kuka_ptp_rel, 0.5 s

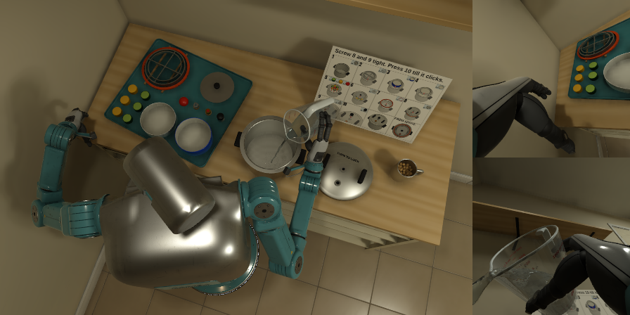R joints -34 9 34 120 18 36 40, 324 -455 249, 100 0 2, -2 -42 91, 96, tips 17 -15 122, 21 104 124, 4 102 125. L joints 18 47 3 133 38 -103 35, 418 349 202, 0 1 -100, -99 -17 0, 96, tips 15 12 123, 21 -106 124, 4 -106 125. Torso joints 369. Base. Camera -137 -198 1395, 30 1 -95, -11 -99 -5

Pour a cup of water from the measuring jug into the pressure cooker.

R: PTP_REL {A1 0.03, A2 0.74, A3 0.11, A4 0.02, A5 -1.11, A6 2.31, A7 -0.53}
R: GRIP(88.3)
